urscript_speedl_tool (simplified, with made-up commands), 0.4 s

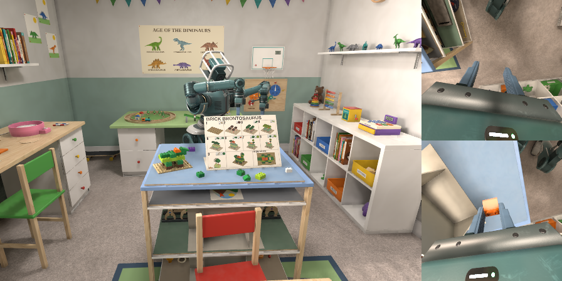R 176 351 1599, 0 100 -1, 11 1 99, 30. L 419 453 2015, -1 100 0, 31 0 95, 54. Base. Camera 584, 0 31 95, 100 0 0

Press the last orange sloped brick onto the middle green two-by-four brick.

right: speedl(in_tool([0.232, -0.155, 0.001, -0.01, 0.01, -0.26]), a=5)
right: rq_move(255)
left: speedl(in_tool([0.000, 0.000, 0.000, 0.00, 0.00, 0.00]), a=5)
left: rq_move(129)
set_base([0.000, 0.000, 0.000])
